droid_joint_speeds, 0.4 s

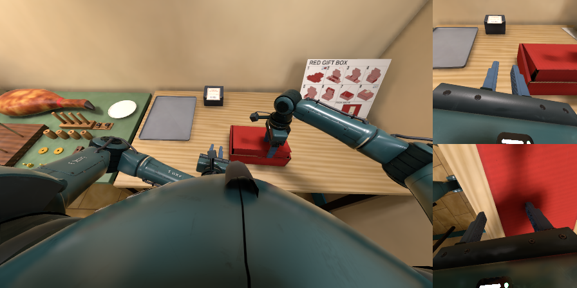R joints 61 35 -74 92 71 -93 -39, 456 -160 119, -10 0 -100, 99 4 -10, 76. L joints 49 22 -108 113 -28 -99 94, 416 48 127, 95 2 -31, -4 -98 -19, 24. Torso joints 468. Base. Head 7 55. Camera 101 9 605, 58 7 -81, 12 -99 0

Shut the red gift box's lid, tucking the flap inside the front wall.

[-0.12, -0.03, -0.05, -0.08, -0.09, 0.13, -0.03, 0.31, 0.00, 0.00, 0.00, 0.00, 0.00, 0.00, 0.00, 0.78, 0.000, 0.000, 0.000, 0.000, 0.00, 0.00]
